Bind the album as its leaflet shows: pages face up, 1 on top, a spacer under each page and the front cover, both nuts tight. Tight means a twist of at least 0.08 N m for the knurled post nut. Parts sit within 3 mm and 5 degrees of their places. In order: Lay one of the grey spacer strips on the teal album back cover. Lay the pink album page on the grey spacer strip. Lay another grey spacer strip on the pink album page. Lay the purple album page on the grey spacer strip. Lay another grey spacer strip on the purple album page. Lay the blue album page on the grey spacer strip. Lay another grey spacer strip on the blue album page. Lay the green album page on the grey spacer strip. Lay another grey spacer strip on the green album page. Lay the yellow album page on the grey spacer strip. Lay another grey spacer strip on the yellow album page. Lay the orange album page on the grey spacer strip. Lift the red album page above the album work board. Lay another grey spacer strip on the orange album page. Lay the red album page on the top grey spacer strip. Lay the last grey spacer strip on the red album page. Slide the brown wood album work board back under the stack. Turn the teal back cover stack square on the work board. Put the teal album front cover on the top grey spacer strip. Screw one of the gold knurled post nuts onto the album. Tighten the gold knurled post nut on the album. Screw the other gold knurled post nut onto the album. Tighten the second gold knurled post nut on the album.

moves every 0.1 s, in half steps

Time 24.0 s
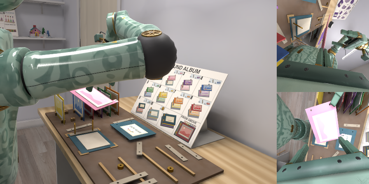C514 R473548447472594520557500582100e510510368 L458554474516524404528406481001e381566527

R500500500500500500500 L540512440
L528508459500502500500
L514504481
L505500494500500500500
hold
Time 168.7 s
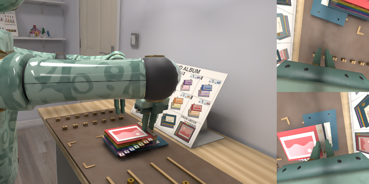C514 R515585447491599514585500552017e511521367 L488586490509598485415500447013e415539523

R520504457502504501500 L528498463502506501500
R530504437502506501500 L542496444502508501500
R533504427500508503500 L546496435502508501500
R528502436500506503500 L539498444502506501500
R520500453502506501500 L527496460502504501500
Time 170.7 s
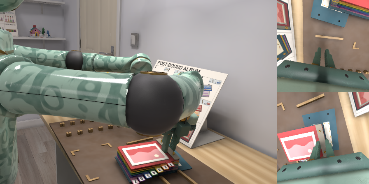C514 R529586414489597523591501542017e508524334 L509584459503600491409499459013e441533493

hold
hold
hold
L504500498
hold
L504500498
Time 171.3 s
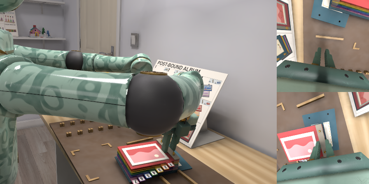C514 R529586414489597523591501541017e508524334 L509584459503600491409499459013e441533493

hold
hold
hold
R509514472497502500500 L508498479
R517514450497504500500 L518498459500502500500
R523514430498506499500 L526500439502504501500
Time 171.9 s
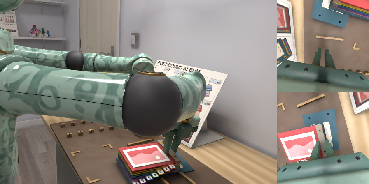C514 R530586410488597523591501541017e507524331 L511584455503599490408499460013e443532489

R525514424 L528500433502504501500
R521514433497504500500 L525498444500504500500
R517516448496504499500 L518498459
R512516464 L512500477
hold
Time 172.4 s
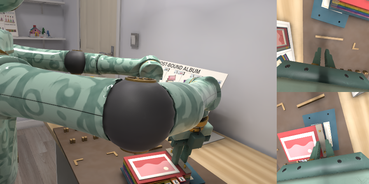C514 R534586397489596524592501538017e503524322 L516584443502600490407498462013e447530473

hold
hold
hold
hold
R501508496498500499500 L477502510503498500525e492514541
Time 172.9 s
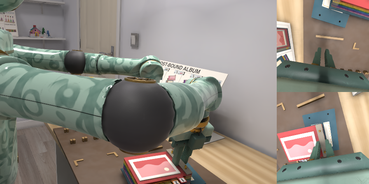C514 R535586397489596524592501538017e503524322 L516584443503600491407499462013e447530473

R498502499500500500510 L452504524504496501500e480520580
R498500499500500500505 L431506538506494502500e470520600
R497502500 L416508545508492503500e463516600
L410508550508492503500e457512593
L412506547506492505500e455508579
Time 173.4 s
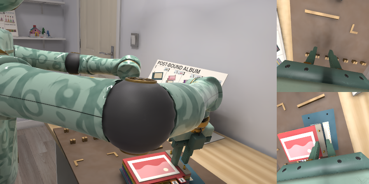C514 R534586396489596524593501538022e503524321 L496586454503600498410501457038e438535497

L427506537505492506500
L447506528504494505500
L471504516
hold
L497500500502500501500
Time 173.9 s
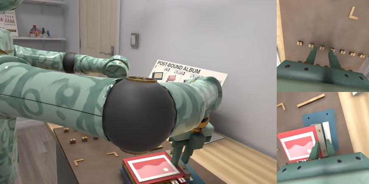C514 R534586396489596524592501538022e503524322 L487587459500600500412500453038e432536507

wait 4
L499500502
hold
hold
hold
R499490502 L499514502500500500492
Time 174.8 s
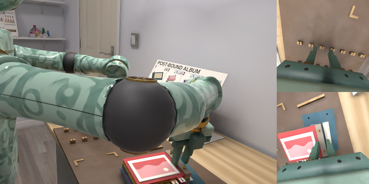C514 R534586397489596524592501538022e503524322 L486587459500600500412501453038e432536507

R499478502 L499530504499498502500
R500462500 L500532503
R498452499 L499526502
R498454499 L498522499
R497462500 L498520499
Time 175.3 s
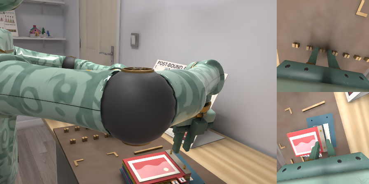C514 R534577397489596524592501538022e502521321 L487594459500600500412500453030e431540507

R499478502
L500502500
R498498499
hold
L498498499500500500470
hold
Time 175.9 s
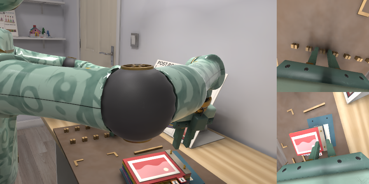C514 R534574397489596524592501538022e502520321 L487596459500600500412500453026e431541506

hold
hold
hold
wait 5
R492498517497514500540 L490500517
R486498535496528502540 L481500536
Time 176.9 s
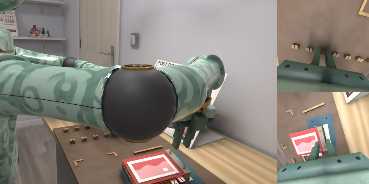C514 R534574398490597524594502534036e503520322 L486596460500600500412500453017e431541507

R484498545493536502540 L474500551500498500500
R482498547493536502529 L474500551
R481498546493536502500 L477500550e469504534
R482498544493536502500 L477500550502496501500
R482498544493536502500 L476500552
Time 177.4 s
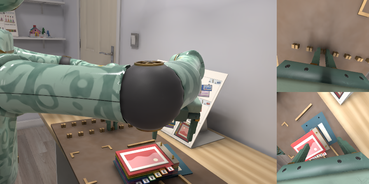C514 R530574410495598520600505501092e507520331 L481596472500600499412500452017e423541517

R481498546493536502500 L476500552
R482500544493536502500 L474500551502496501500
R483500542493536502500 L474500551
R482498544493536502500 L476500552502496501500
R481498546493538502500 L476500552
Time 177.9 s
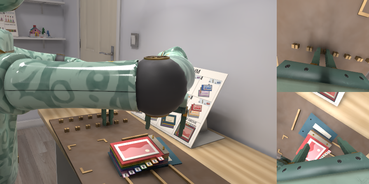C514 R526574420498599515595506470092e510519343 L475596483500600499413500451017e414540524

R481498546494536501500 L476500552503494500500
R482500544494536501500 L474500551
R480500543493536502500 L476500552
R480498543493536502500 L476500552502496501500
R480498543493536502500 L476500552502494501500
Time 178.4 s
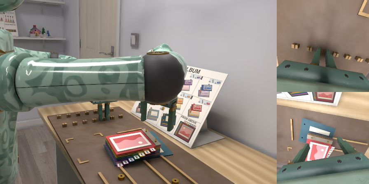C514 R520574433501600508577505437092e512518357 L469596496500600499414500450017e404539530

R482498544493536502500 L476500552
R482498544493536502500 L478500549e466500515
R480500543493536502500 L480500543e472502511
R482500541493534502500 L487498528
R482498537496530502500 L492500514503496500500
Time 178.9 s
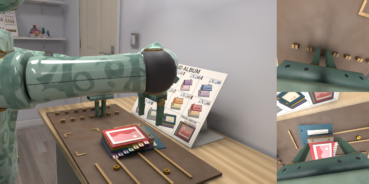C514 R516574445500600501552501414092e511518372 L464596506500600499414499449017e397539533

R489498522497518500500
hold
hold
hold
R495518494507502500494 L498500503502498501500
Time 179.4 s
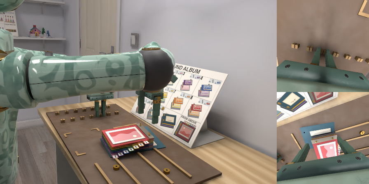C514 R514574448500600500544500410092e510518375 L464596506500600499414499449017e396539533

R490538490513504500500 L499500502500500500511
R491544488512504501500
R493536492509502502500 L500498500
R497526498 L500498500
R498520499
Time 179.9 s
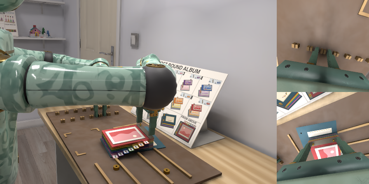C514 R513584446499600508542508410086e511526369 L464596506500600499414499449028e396539533

hold
R497502500500500500460 L498496499
R500498500500500500460 L500482500
R500498500500500500460 L503468502
R498498499500500500490 L514464508
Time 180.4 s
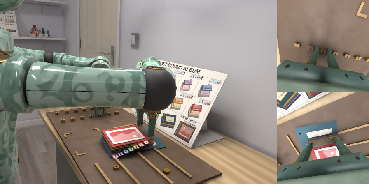C514 R513585446499600508542508410074e511527369 L465592506500600499414499449028e397537534

R498498499500500500490 L528466513502502501500
R498498499500500500490 L531468516
L529472514503502500500
R498492499498500499500 L516484509
R498484499496500499500
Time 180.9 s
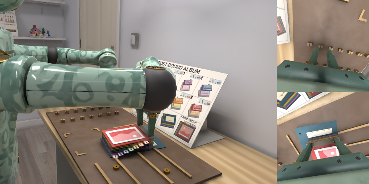C514 R513585446500600508542507410074e511527369 L471585510500600500413500450028e402532532

R498476499490500500500
R498476499486500499500
R498484499490500500500
hold
R500496500499500502500
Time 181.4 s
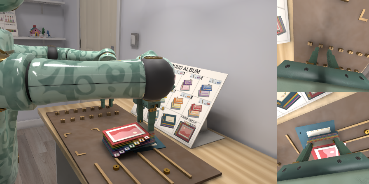C514 R513581446500600500542500409074e511522373 L471585510500600500413500450028e402532532

hold
R498496499 L500498500
R497498498
R494498501497498508500
R490498503492494514500
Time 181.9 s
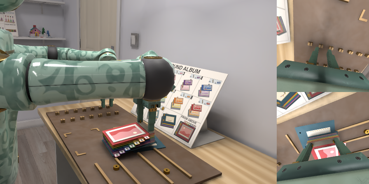C514 R513581446500600500542500409074e510522374 L471585510500600500414500450028e402532532

R490498503491494516500
R490498503493496512500
R494498501497498508500
hold
hold
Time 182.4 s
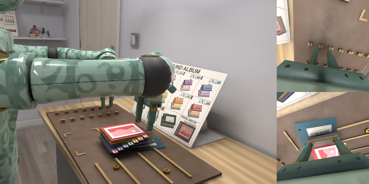C514 R511581447490599494546499411074e510522377 L471585510500600500414500450028e402532532

hold
R480498503499484502500
R462498507499470502500
R453496510499464502500
R453494510499464502500
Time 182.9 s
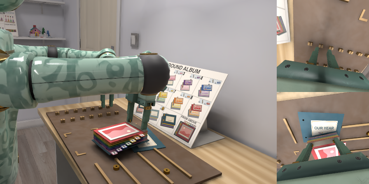C514 R505581448491599492561499421074e509521380 L471585510500600500414500450028e402532532

R450496510499462502500
R453496510499462502500
R453496510499462502500
R452498511499462502500
R452498511499462502500
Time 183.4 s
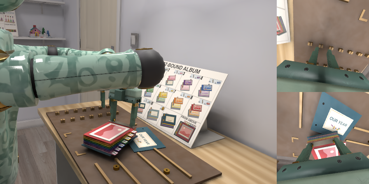C514 R492581451494599488585499447074e507519386 L471585510500600500414500450028e402532532

R453498510499464502500
R453496510499464502500
R453496510497462500500
R454498511497462500500
R453498512499464502500
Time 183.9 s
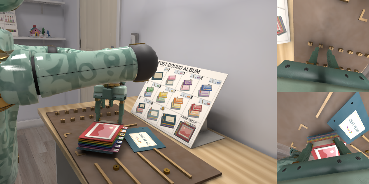C514 R479581454499599486599499484074e504517393 L471585510500600500414500450028e402532532

R453498510499464502500
R453496510497462500500
R454496511497462500500
R453498512497462500500
R453498510499462502500
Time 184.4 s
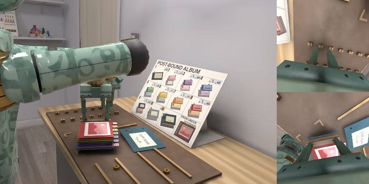C514 R466582457503599485598500520074e499515401 L471585510500600500414500450028e402532532

R453498510500464500500
R454498511500464500500
R454498511497464500500
R464506508497472500500
R475514506498480499500
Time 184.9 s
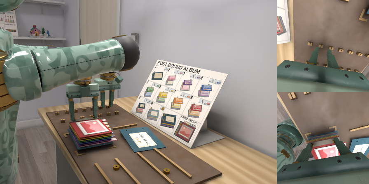C514 R456582460507599486588500547074e493514409 L471585510500600500414500450028e402532532

R488510503500490500500
R496502499
hold
R500496497498500499500
R498498499
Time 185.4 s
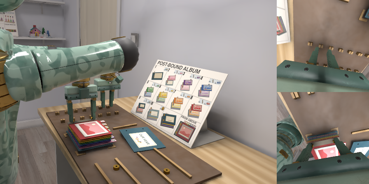C514 R454584460507599487586500551074e492515410 L471585510500600500414500450028e402532532

R498500499497500498500
R500502497495500496500
R500504497495498496500
R500504497495498496500
R498504499
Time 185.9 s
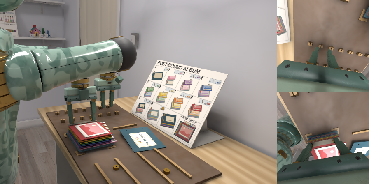C514 R454586460510598484586500552074e491515411 L471585510500600500414500450028e402532532

R498502499
R498504499
R498504499
hold
hold
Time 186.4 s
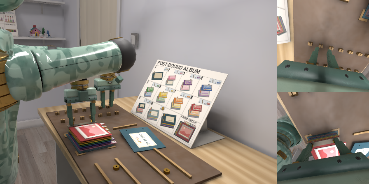C514 R454587460510598484585500552074e490515412 L471585510500600500414500450028e402532532

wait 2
R498498499500502503500
hold
R498500499503502502500
R500498497503500502500
R500498497505500504500
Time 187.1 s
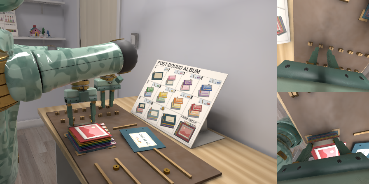C514 R454587460508599486586500551074e492516410 L471585510500600500414500450028e402532532

hold
hold
hold
R500498500
hold
hold
